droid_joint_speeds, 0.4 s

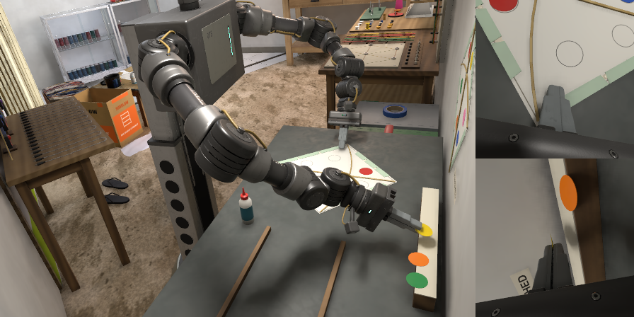R joints 71 42 -117 85 20 -46 8, 718 -338 86, 92 -5 -38, -38 3 -92, 0. L joints 69 39 -99 94 -42 6 47, 487 142 16, -3 -58 -81, -100 6 0, 0. Torso joints 756. Base. Camera 651 -1077 713, -38 78 -50, 92 36 -14

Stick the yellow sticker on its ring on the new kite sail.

[0.35, -0.03, 0.41, 0.36, -1.96, 0.02, 1.09, 1.00, 0.00, 0.01, 0.00, 0.00, 0.00, 0.01, 0.00, 1.00, -0.003, 0.000, 0.000, 0.000]
